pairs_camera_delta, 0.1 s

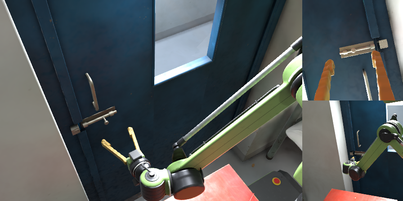R -121 133 1093, -49 -48 73, -86 39 -33, 89. Camera 1906, 0 -63 -77

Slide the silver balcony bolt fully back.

position x=+2 y=+1 z=-2 rotation rx=+0.0 ry=+0.1 rz=+0.1 grip=+7
